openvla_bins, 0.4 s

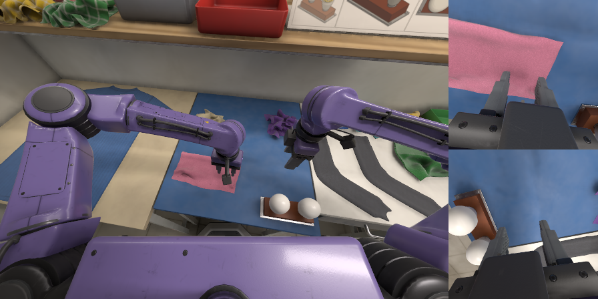R 210 26 478, 0 54 84, 19 -83 53, 50. L 8 79 561, -1 54 84, 98 18 -11, 41. Base. Head 0 57. Camera 565, 0 -54 -84

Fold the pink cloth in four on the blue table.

128 128 128 128 128 128 136 137 133 134 128 126 128 111 128 128 128 128 128
